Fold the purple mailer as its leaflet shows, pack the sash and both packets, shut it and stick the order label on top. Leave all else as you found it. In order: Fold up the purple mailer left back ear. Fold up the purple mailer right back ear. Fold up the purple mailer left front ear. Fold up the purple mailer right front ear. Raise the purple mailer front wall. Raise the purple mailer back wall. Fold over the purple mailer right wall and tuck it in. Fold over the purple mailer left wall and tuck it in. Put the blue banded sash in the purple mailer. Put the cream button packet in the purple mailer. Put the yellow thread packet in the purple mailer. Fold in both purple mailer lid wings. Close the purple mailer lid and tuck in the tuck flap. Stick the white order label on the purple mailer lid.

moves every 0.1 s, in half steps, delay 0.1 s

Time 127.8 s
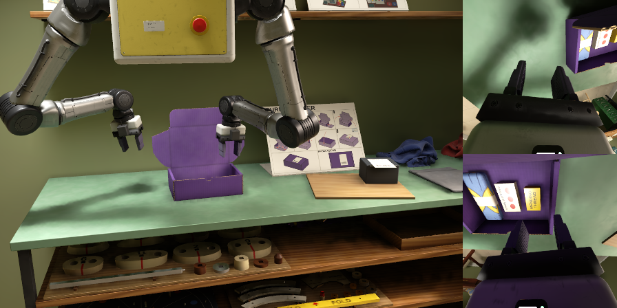C515 R502603643490599505589507544047e556565575 L415594631518597518597486479047e348550565

R547476515509466518500 L510488515512526492500
R549476514509466518500 L507488515513526491500
R549476514509468518500 L507488515513526491500
R546478513508468516500 L509488513513526491500
R546476513508468516500 L510488515513526491500
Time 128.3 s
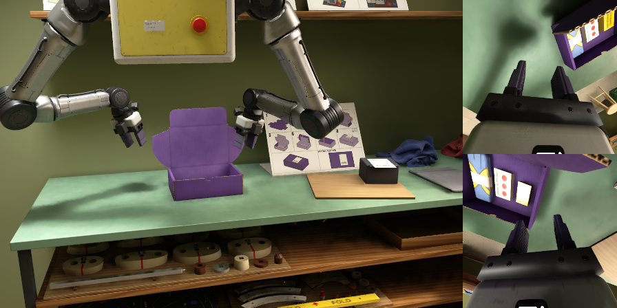C515 R513598646473596507572515568047e570559575 L417591634529593523589483457047e345547567

R543476515509468518500 L509488513512526490500
R539478516509468518500 L509488513512526490500
R529478519509468518500 L507488515513526491500
R523478521509468518500 L507488515513526491500
R515478524511468517500 L509488513512526492500
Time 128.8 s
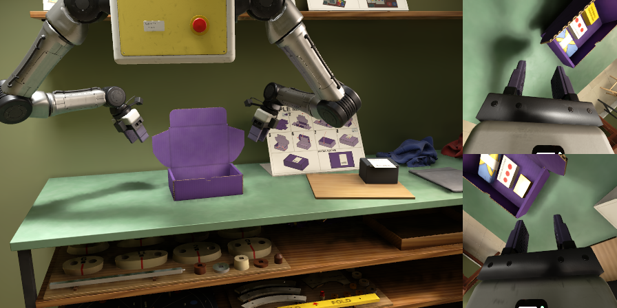C515 R524591651457590504546518587047e581551576 L419588638542587525574483435047e341543570

R508480528510468515500 L509486513512526492500
R499480532508466516500 L509486513513526491500
R492482531509466518500 L507486515513526491500
R484482534509468518500 L508488512513526491500
R479484535509468518500 L509488511512526490500
